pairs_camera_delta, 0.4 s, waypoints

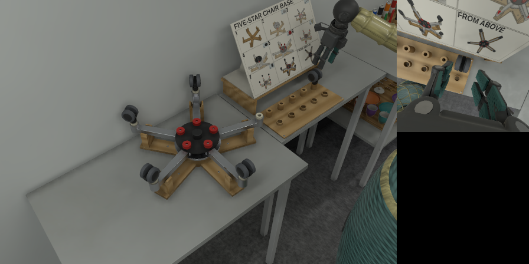R 507 -293 1498, -7 60 80, 79 -46 41, 53. Camera 1033, -4 -70 -71

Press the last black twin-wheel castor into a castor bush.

position x=+2 y=+22 z=+24 rotation rx=+0.3 ry=+0.4 rz=+0.1
